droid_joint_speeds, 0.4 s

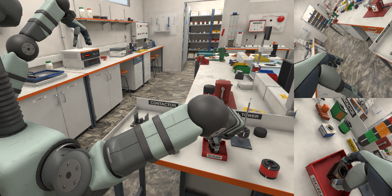R joints 137 49 -1 76 -2 -32 -67, 555 -463 25, 1 0 -100, 91 41 1, 42, tips 13 13 104, 20 67 106, 6 67 105, -8 36 47. L joints 152 -6 7 27 70 -85 -62, 525 199 462, 0 0 -100, -100 0 0, 81, tips 13 10 103, 18 -89 104, 3 -89 105, -11 -90 102. Torso joints 654. Base. Camera -110 -464 521, 83 41 -39, 43 -90 -3

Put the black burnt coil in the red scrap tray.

[0.08, -0.02, -0.03, 0.01, 0.03, -0.04, 0.01, 0.38, 0.000, -0.015, 0.000, 0.000, 0.014, 0.001, 0.000, 0.014, 0.000, 0.000, 0.000, 0.000, 0.01, 0.00, 0.00, 0.00, 0.01, 0.00, -0.01, 0.00, 0.000, 0.000, 0.000, 0.000, 0.000, 0.000, 0.000, 0.000, 0.000, 0.000, 0.000, 0.000, 0.000, 0.000, 0.000, 0.000]
